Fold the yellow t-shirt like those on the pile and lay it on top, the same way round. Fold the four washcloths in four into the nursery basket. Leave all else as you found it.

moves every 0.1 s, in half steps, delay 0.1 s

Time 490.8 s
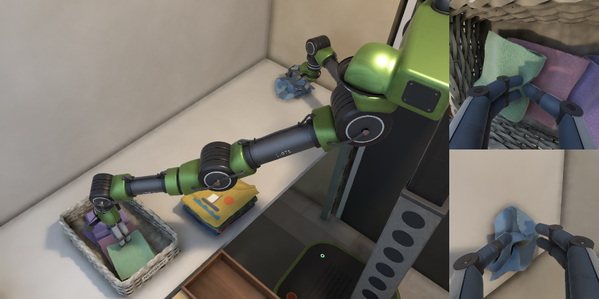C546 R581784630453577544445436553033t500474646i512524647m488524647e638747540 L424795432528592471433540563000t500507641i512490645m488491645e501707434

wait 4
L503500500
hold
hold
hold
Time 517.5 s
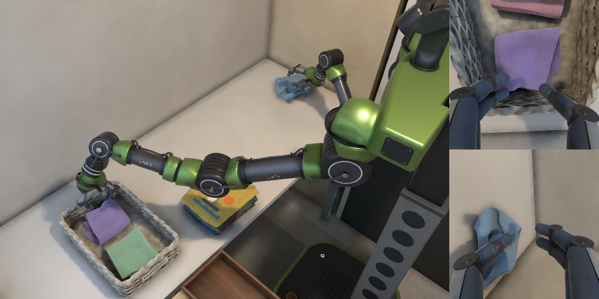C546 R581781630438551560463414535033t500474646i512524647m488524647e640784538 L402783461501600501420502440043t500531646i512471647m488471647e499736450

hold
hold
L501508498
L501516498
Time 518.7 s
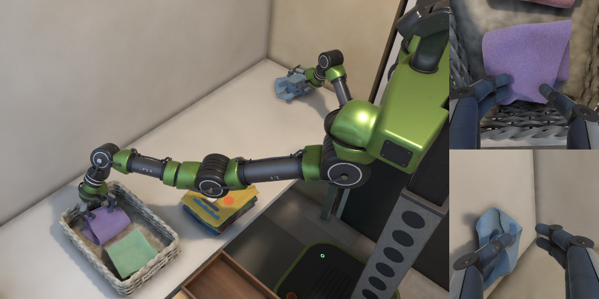C546 R581781630438551560463414535033t500474646i512524647m488524647e640785538 L402795461502600501420503440043t500531646i512471647m488471647e499736450

L501524498
L503520500
L501518498
L503516500
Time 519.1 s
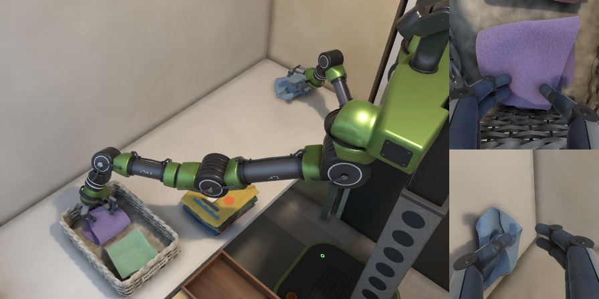C546 R581781630438551560463414535033t500474646i512524647m488524647e640785538 L402799461502600501420502440043t500531646i512471647m488471647e498736450

L503514500
hold
L501510498i500499500
L501508498
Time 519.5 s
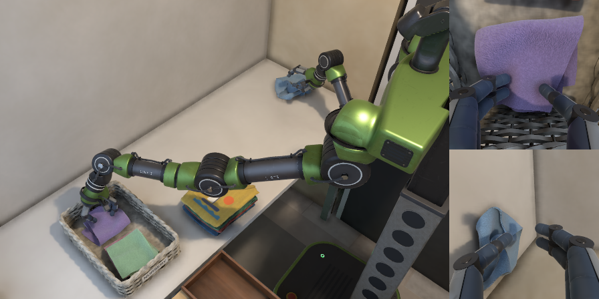C546 R581781630438551560463414535033t500474646i512524647m488524647e640785538 L402800461502600501420502440042t500530646i512471647m488471646e498735450

Lm500499500
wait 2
Lt500497499i500501500m500501500
Lt500493498i500504499m500505499
Lt500490498i500507499m500508499
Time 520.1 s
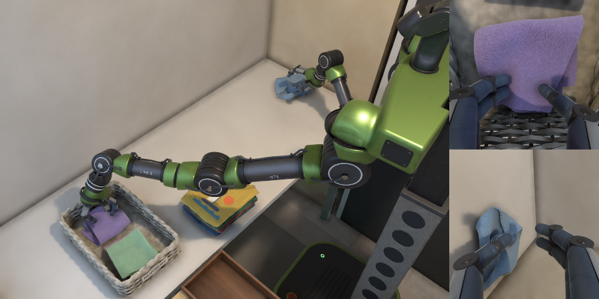C546 R581781630438551560463414535033t500474646i512524647m488524647e640785538 L402800461502600501420502440041t500529645i512471646m488471646e498735450

L503506500t500491498i500507499
Lt500488497i500510498m500510498
Lt500492498i500508499
Lt500495499m500506499
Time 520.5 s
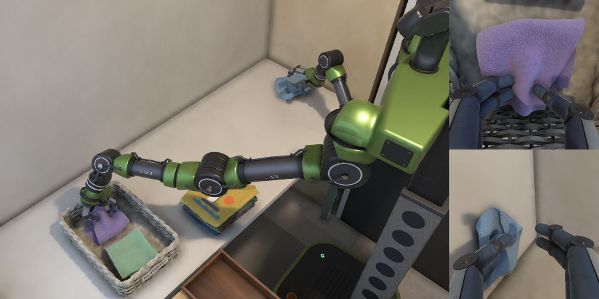C546 R581781630438551560463414535033t500474646i512524647m488524647e640785538 L402800461502600501420503440023t500518643i512478645m488479645e498735450

Lt500499501i500503501m500503501
Lt500500501
Lt500501501i500501500m500501500
Lt500498500i500503499m500503499
Li500503500m500502500
Lt500495499i500505499m500505499
Lt500490497i500509498m500509498
Lt500484493i500514495m500514495
Lt500485494i500514496
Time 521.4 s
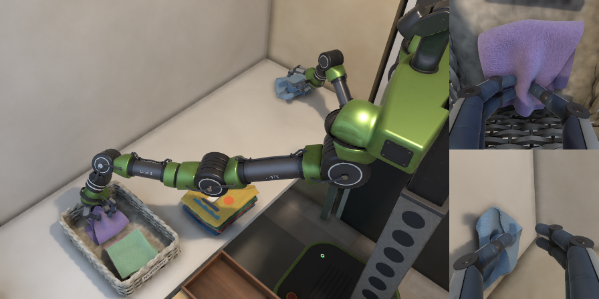C546 R581781630438551560463414535033t500474646i512524647m488524647e640785538 L402800461502600501420502440017t500516643i512482645m488482646e498735450

Lt500485493i500515495m500515495
Lt500486494
Lt500481490i500519492m500519492
Lm500519492
Lt500479489i500520492m500521491
Lt500479489
Li500521491
Lm500521491
hold
Lt500479488
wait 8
L502498497
L505490496
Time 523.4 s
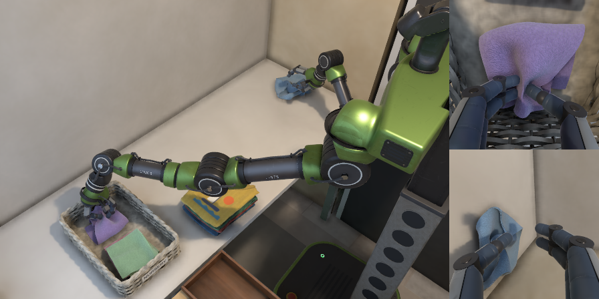C546 R581781630438551560463414535033t500474646i512524647m488524647e640785538 L402801461502600502420503441007t500510641i512486645m488486645e498735450

L506478495
L507468493
L507458493
L510454492t500478488
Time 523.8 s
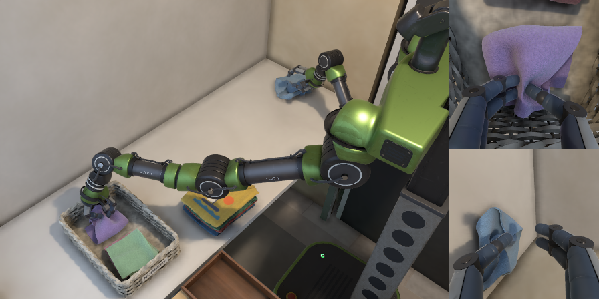C546 R581781630438551560463414535033t500474646i512524647m488524647e640785538 L402798461502600501420503440007t500510641i512486645m488486645e499737450

L510450492
L511448491
L512444489m500521490
L514440488
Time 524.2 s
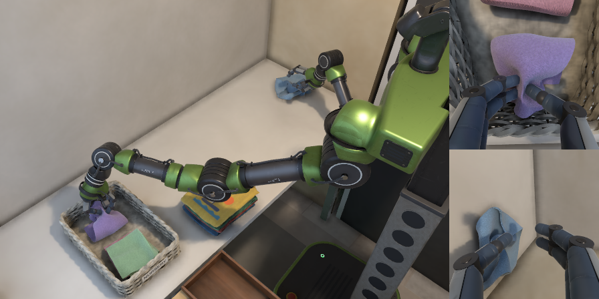C546 R581781630438551560463414535033t500474646i512524647m488524647e640785538 L403791460502600502420502440007t500510641i512486645m488486645e500740449

L515436486
L516436484
L516440484
L515448486
